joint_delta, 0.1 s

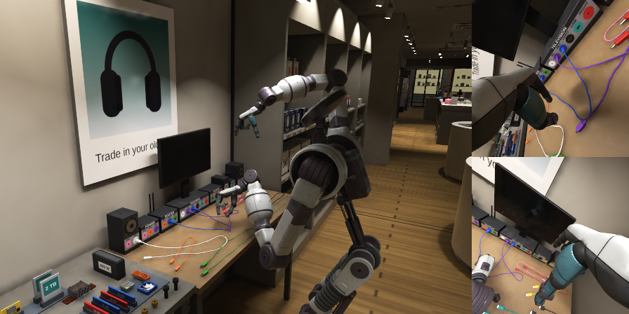R joints 8 142 40 123 -75 56 -113, 584 -140 508, 0 0 -100, 100 0 0, 85, tips 21 -14 152, 22 129 153, 8 55 93. L joints 40 3 -34 124 -43 -115 11, 590 107 100, -1 50 -86, -97 -22 -12, 16, tips 21 -32 153, 23 -84 155, 9 -55 92. Torso joints 486. Base. Camera -321 1540 835, 49 -84 -24, -86 -50 1

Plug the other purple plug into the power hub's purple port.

R500501501499500500500501t500500500i500500500m500500500 L462427533486376496498499t500501500i500500500m500500500 B500500500
